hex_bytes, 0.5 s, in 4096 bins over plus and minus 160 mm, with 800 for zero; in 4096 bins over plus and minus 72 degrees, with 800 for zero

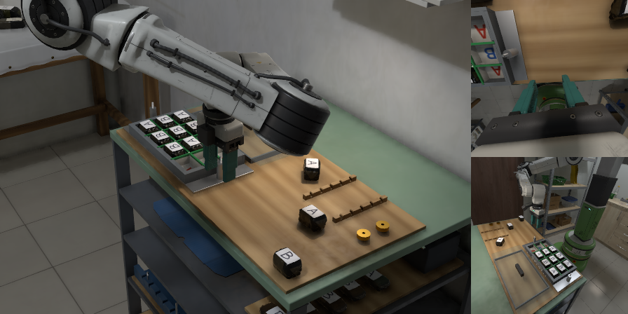R -26 767 1218, 0 100 0, 65 0 -76, 49. Base. Camera 871, 0 52 86, 100 -1 0

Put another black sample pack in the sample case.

7A9A857FE8017F5A41796800800800
